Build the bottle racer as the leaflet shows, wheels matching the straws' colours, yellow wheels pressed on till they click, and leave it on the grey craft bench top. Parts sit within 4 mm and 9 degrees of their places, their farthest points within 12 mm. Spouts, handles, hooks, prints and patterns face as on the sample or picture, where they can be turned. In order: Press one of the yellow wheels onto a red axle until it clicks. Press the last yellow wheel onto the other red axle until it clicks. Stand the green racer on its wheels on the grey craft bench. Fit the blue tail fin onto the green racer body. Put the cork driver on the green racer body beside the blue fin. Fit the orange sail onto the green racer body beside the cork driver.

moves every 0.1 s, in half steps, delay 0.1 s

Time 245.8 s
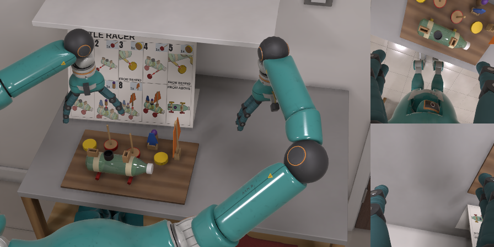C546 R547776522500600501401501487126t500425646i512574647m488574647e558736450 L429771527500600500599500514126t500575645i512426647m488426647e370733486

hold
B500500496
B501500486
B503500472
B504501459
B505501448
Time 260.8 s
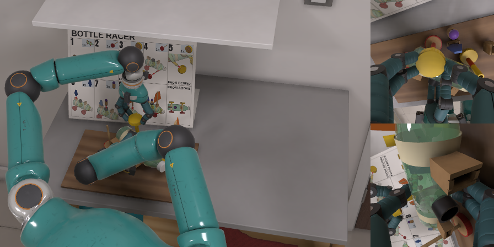C546 R452824545547542577468590470053t500464645i512534646m488534646e486760487 L452807558496600503589505455034t500525645i512473646m488474646e384755536

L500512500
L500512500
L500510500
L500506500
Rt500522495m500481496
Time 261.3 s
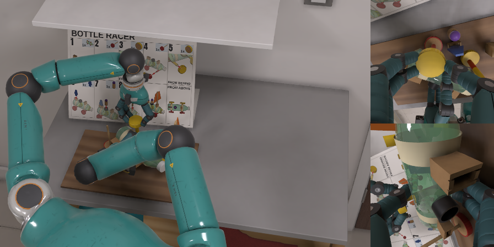C546 R452824545547542577468590470053t500464645i512534647m488534646e486760487 L453810559496600503589505455034t500525645i512473646m488474646e384756536

hold
hold
L500510500
L500520500
L500526500
L498530501
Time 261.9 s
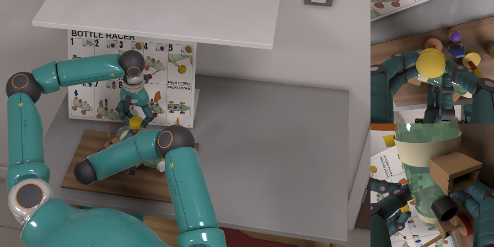C546 R452824545547542577468590471053t500464645i512534646m488534647e486760487 L453811559496600503589505455034t500525645i512474646m488475646e384757536

L498530501t500464481i500530489m500530489
hold
L498520501
L498510501
L498500501
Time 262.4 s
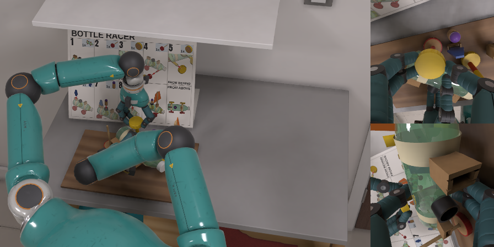C546 R452824545547542577468590471053t500463645i512534646m488534647e486760487 L453812559497600504589505456034t500524644i512473646m488474646e384757536

L498492501
L500492500
hold
R500500500
hold
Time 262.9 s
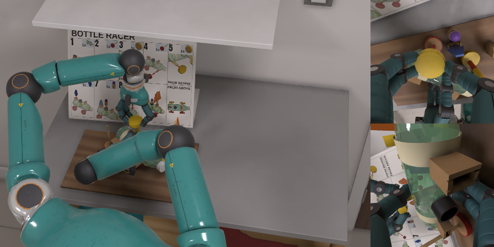C546 R452824545547542577468590470053t500463645i512534646m488534647e486760487 L453810559496600503589505455034t500524644i512473646m488474646e384757536

hold
L500494500
L500488500
L500486500
L500488500
L500492500
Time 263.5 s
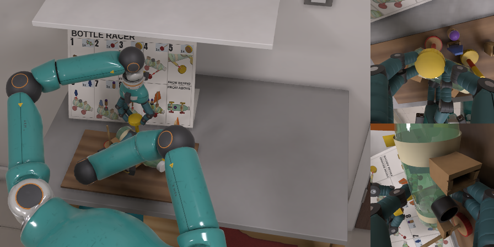C546 R452824545547542577468590470053t500463645i512534646m488534647e486760487 L453808559496600503589505455034t500524644i512473646m488474646e384756536

hold
hold
hold
L502506499501500502500
L501510497
L501512497501500502500
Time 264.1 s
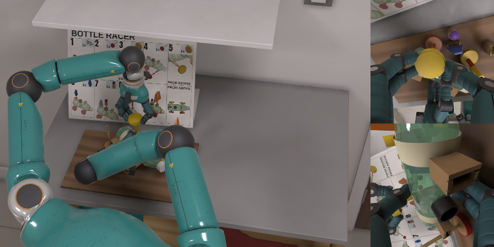C546 R452824545547542577468590470053t500463645i512534646m488534647e486760487 L453808558495600503589506455034t500524644i512473646m488474646e384756536

L500512500
L500512500
L500510500
L500506500
hold
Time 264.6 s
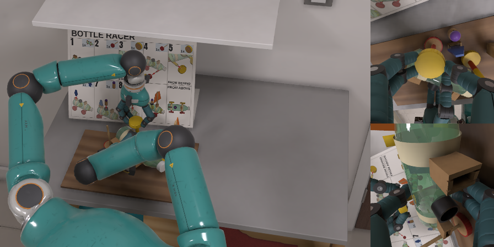C546 R452824545547542577468590470053t500463645i512534646m488534647e486760487 L453811558495600504589506455034t500524644i512473646m488474646e385757536

hold
hold
L500512500
L500524500
L498532501e499508503
L498542501e499508503
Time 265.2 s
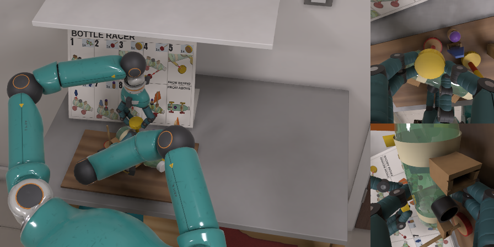C546 R452824545547542577468590471053t500463645i512534646m488534647e486760487 L453812558496600505589506456033t500523643i512473646m488473646e384757536

L496542502
L496536502
L496524502
L496510502
L498500501
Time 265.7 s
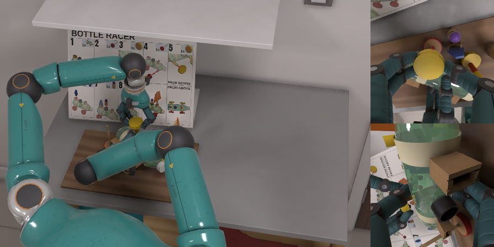C546 R452824545547542577468590470053t500463645i512534646m488534647e486760487 L453812558495600504589506456033t500522643i512472646m488472646e385757536

L498494501
L498492501
hold
hold
hold
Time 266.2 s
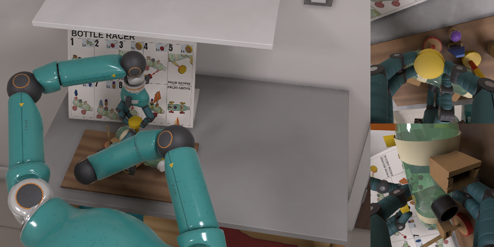C546 R452824545547542578468590471053t500463645i512534646m488534647e486760486 L453811558495600504589506455034t500523643i512472647m488472647e384757536

L500500500t500474489i500525492m500525492
Lt500491497i500509498m500509498
Lt500501500i500499500m500499500
Lt500502500i500498500m500498500
Lt500502500i500497500m500497500
R500498500 L500498500t500503500i500496500m500496500
R499488498 L500488500t500514501i500488500m500488500
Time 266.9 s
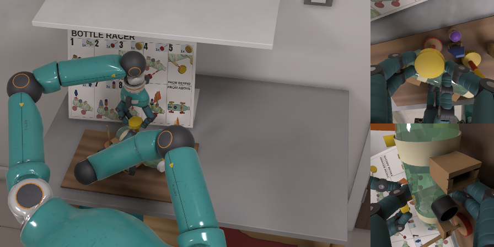C546 R452824545547542577468590471053t500463645i512534646m488534647e486760486 L453811558495600504589506455040t500526644i512469647m488469647e384757536

R497474495500498500500 L502476499t500516502
R492456479500490500500 L504472498500494500500i500493500m500492500
R485440458498482501500 L506478495499486498500t500506501
R477428438496472502500e533428476 L513494486495472496500
R473422424496466502500e536420468 L520512481494456492500
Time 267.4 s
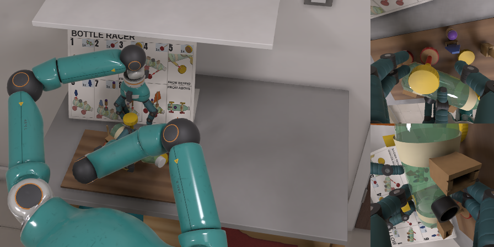C546 R449813538539543581470589466053t500463645i512534646m488534647e490753485 L454806557496600503593505462066t500542646i512459647m488459647e385755536

R469420417497462499500e542436472 L526528476490442489500
R468418415499462498500e551458481 L530536471487434488500
R469418417500462500500e546460476 L532540470485430492500
R470420419500462500500e543466478 L532540470483428493500
R471428425502464499500e538482487 L532540470481428494500
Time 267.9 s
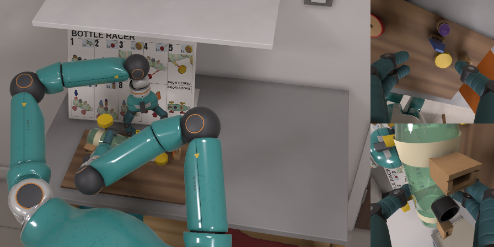C546 R439789513504544590486589457053t500463645i512534646m488534647e504735476 L463815549507599491596495527066t500542646i512459647m488459647e386758537

R475438438503470501500 L530538471480430497500
R483458457503480501500 L526534476481438498500e506508504
R489474474502488499500 L523528479484448499500
R494488488500494500500 L517520485488464499500
L509514491493480499500
